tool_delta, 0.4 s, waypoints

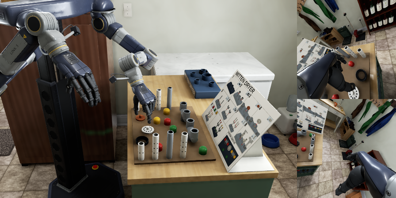R -202 387 730, 0 100 0, 86 0 -52, 96, tips 15 -12 123, 21 106 124, 4 106 125, -13 107 122, -28 104 102. L -20 613 966, 0 100 1, -64 -1 77, 48, tips 15 -3 124, 15 -90 125, 6 -44 74, -10 -40 66, -21 -39 59. Base. Camera 756, 0 48 88, 100 -1 0

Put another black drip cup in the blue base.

R501500500 L506497572501500500501t500500500i500500500m500500500r500500500l501500499 B500500500
